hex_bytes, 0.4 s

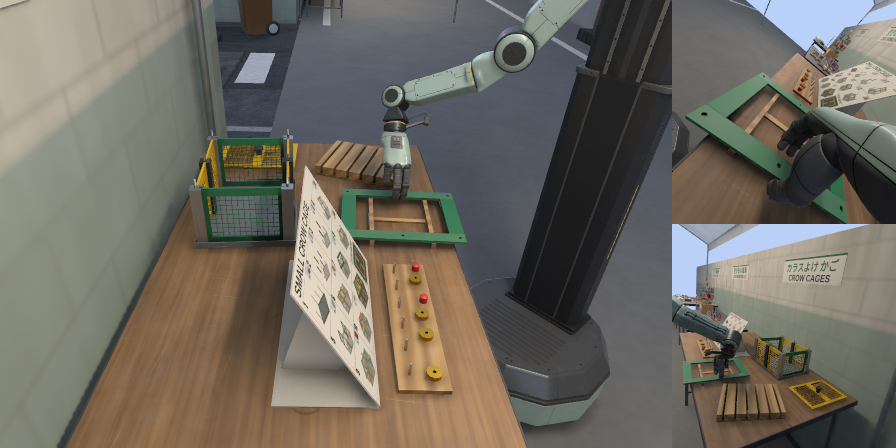R 203 693 1254, 0 100 0, -4 0 -100, 50, tips 19 21 149, 31 90 150, 8 91 150, -13 48 80. Base. Camera 737, 1 55 84, 100 -3 0

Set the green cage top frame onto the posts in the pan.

8028058948008008008F0800800800800800800800800800800800800800800800
